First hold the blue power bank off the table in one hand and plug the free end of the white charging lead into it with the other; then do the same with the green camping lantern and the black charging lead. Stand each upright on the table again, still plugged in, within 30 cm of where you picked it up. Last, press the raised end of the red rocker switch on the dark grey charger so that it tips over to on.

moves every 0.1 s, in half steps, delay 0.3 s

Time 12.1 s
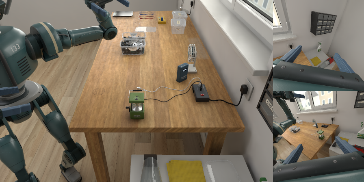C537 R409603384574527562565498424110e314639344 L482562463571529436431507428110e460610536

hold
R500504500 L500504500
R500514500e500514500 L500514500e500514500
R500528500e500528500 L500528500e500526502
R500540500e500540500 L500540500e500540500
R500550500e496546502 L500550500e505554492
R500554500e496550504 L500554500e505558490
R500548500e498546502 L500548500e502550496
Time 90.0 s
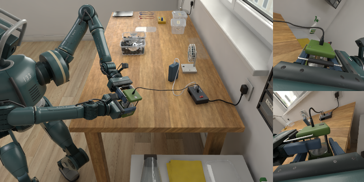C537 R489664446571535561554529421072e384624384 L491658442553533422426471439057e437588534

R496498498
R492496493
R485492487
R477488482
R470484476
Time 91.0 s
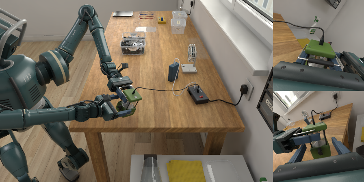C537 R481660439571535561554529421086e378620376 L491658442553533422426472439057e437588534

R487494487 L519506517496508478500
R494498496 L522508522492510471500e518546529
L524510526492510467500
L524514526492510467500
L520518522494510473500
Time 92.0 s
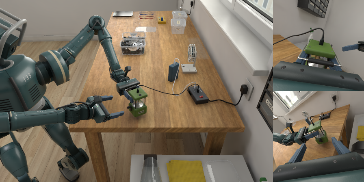C537 R475657434571535561554529421086e372616368 L499664451549507413413498450057e444605542

L500512500
L500508500
hold
R500500500
hold
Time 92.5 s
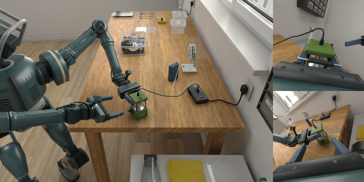C537 R475657434571535561554529421086e372616368 L500669451549505413413500451057e447610543

hold
hold
L500508502498500500529
hold
L500502500
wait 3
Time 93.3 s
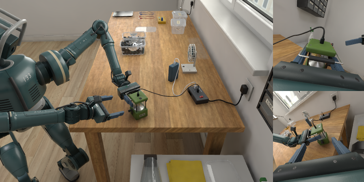C537 R475657434571535561554529421086e372616368 L500670451549505413413501451071e447611543

L498500504
L495500510
L491498519
L484496531
L477496542
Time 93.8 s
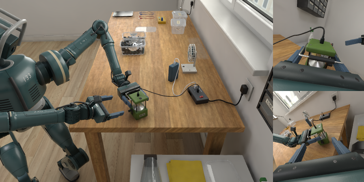C537 R475657434571535561554529421086e372615368 L499670452549505413413500451086e447611543

L472496552
L472494556
L474492556498498500500
L482488555494496502500
L494484552490492501500
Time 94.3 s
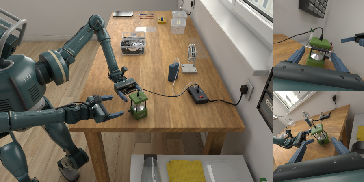C537 R475657434571535561554529421086e372616368 L494668462549505413413500451086e443603542

L508476549484486501500
L523470546478480502500
L533464545472478502500
L539460543470476502500
L533470535476480500500
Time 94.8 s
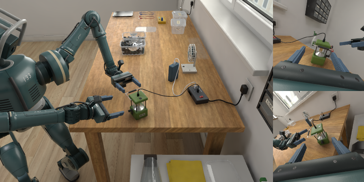C537 R475657434571535561554529421086e372616368 L492664476556498417417495444086e437597542

L517486517488490501500
hold
L500500500
hold
L509492509494494500500
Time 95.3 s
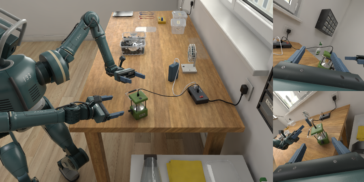C537 R475657434571535561554529421086e372615368 L499657484568484428426482435086e435599545

L524478526482484501500
L535470535472478504460
L538472533467478508460
L538480527467478510460
L539488519469480512460
L539492513469482514460
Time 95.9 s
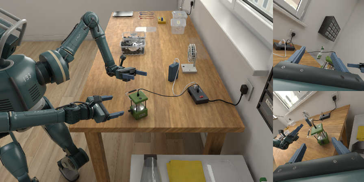C537 R475657434571535561554529421086e372615368 L503653488574477437433474431082e434600547

L539494511467482516460
L539498509467482516460
L537498509469482516463
L537500511469482516500
L537498511467484516500
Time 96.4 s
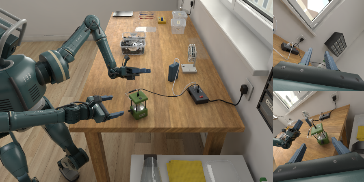C537 R475657434571535561554529421086e372615368 L513650493586470459450447432037e436606550

L537500509467484516500
L537500509469482516500
L537500509469482516500
L537500509467482516500
L535502509467484516500
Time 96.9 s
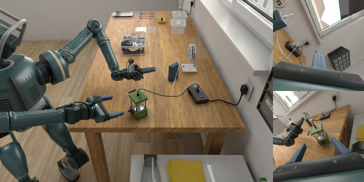C537 R475657434571535561554529421086e372615368 L523650496595474482468423445000e439613551

L535502509469484516500
L535502511469482516500
L535502509467482516500
L535502509467482516500
L534502507469484516500
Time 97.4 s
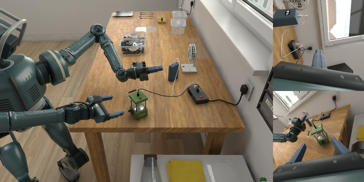C537 R475657434571535561554529421086e372615368 L533650498599485504487406467000e443620551

L536504501469484518500
L539506493470484520500
L544512479474486522500
L549514466476490526500
L554518452478492530500
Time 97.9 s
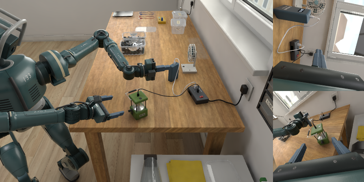C537 R475657434571535561554529421086e372615368 L542650500598503521504400495000e448628548

L557520442481494533500
L557522436481494535500
L557520434481494535500
L553520436483494533500
L551524442484496531500
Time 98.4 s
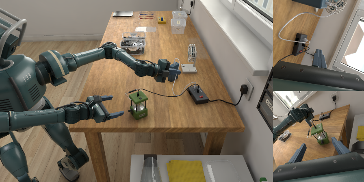C537 R475657434571535561554529421086e372615368 L556654490591532527528406518000e460642535

L546528451486496525500
L539534465491496517500
L528538480495498510500
L518538495498500504500
L512532501
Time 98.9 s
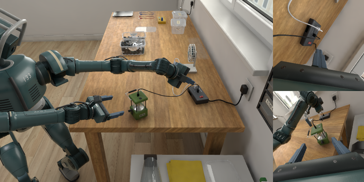C537 R475657434571535561554529421086e372615368 L570661475576561524552422534000e472650506

L508524503
L506514502
L502506502500498500500
hold
L500498500500500500500
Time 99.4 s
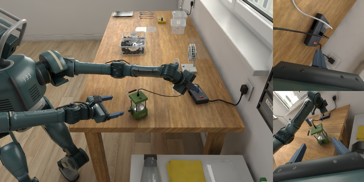C537 R475657434571535561554529421086e372615368 L574670472572565523556425536000e473651499

hold
hold
L508504503500502500500
L516510503498504498500
L530518504496506496500
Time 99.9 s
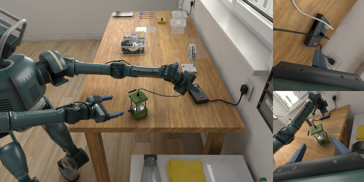C537 R475657434571535561554529421086e372615368 L575670472572565523556426537000e473651499

L538524507496510494500
L539526509496510494500
L535526509496508494500
L524524504496506496500
L512522501
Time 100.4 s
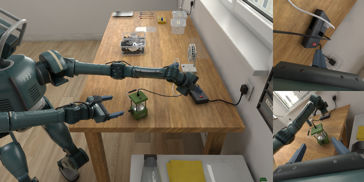C537 R475657434571535561554529421086e372615368 L580674473575564518556425535000e473651497

L506520502500502498500
L502518500
L500514500
L500516500
L500514500
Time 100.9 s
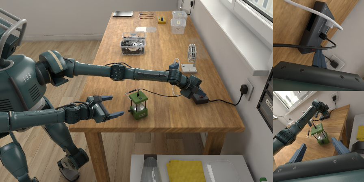C537 R475657434571535561554529421086e372615368 L586680475577562514555424534000e473652494

L498508500
L496490500
L494474500
R500500500 L488452499
L482438499500500500540
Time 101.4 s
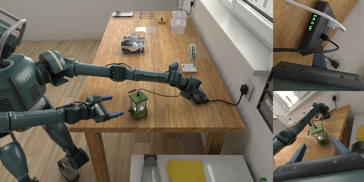C537 R475657434571535561554529421086e372616368 L586681475578561513554423534000e473653494

L470434498500500500540
L462436495500500500540
L456442493500500500539
L458450493e498488532
L466464495
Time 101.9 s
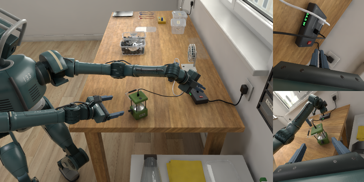C537 R475657434571535561554529421086e372616368 L582669474578561514555423534011e473650499

L478476496
L488490497
hold
hold
hold
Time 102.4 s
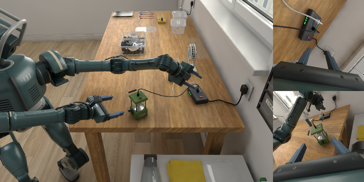C537 R475657434571535561554529421086e372616368 L572657472578561514554423534050e472648506

hold
hold
hold
hold
hold
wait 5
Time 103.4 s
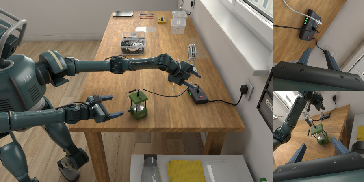C537 R475657434571535561554529421086e372616368 L572657472578561514555423534050e472648507

hold
hold
hold
hold
hold
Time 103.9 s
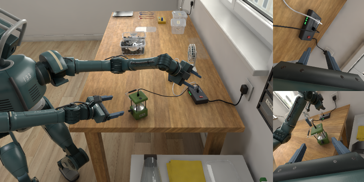C537 R475657434571535561554529421086e372616368 L572657472578561514555423534050e472648507

hold
hold
hold
hold
hold
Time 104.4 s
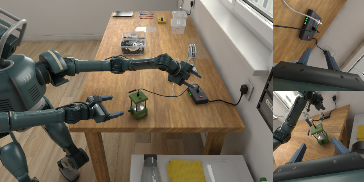C537 R475657434571535561554529421086e372616368 L572657472578561514555423534050e472648507

done
